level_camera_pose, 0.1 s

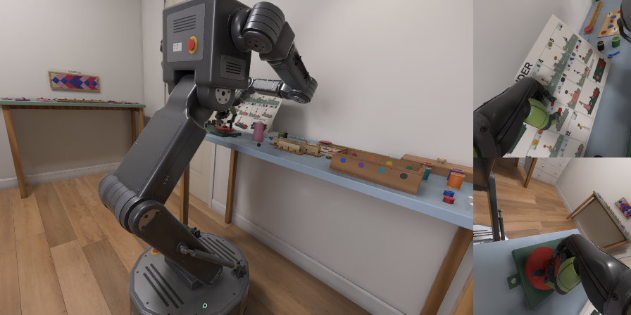R -44 152 1089, 0 100 -1, -100 0 7, 6, tips 18 32 106, 18 62 109, 6 44 66, -10 42 59, -22 40 54. L 15 10 1319, 0 100 1, -99 0 -11, 13, tips 15 -27 124, 15 -67 125, 6 -44 74, -10 -41 66, -21 -40 60. Base. Camera 1005, 3 28 96, 100 -9 0
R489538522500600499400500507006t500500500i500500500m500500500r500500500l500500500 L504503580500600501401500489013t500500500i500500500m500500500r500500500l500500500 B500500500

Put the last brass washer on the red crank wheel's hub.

R489538522500600499400500507000t500502498i501496498r500499501 L504502580500600501401500489012l500500499
